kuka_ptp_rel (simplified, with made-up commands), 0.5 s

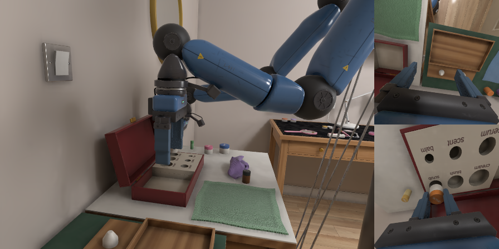R joints -8 30 53 -2 -68 9, 655 -140 91, 25 0 -97, -1 100 0, 34. L joints 17 22 94 0 -115 -17, 530 353 233, 0 0 -100, 0 100 0, 94. Torso joints 794. Base. Camera 388 845 404, 21 -96 -21, -98 -22 3

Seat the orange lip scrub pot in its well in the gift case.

R: PTP_REL {A1 0.06, A2 -0.44, A3 -0.72, A4 0.00, A5 1.17, A6 -0.02}
R: GRIP(30.4)
L: PTP_REL {A1 0.00, A2 -0.03, A3 0.06, A4 0.00, A5 -0.03, A6 0.00}
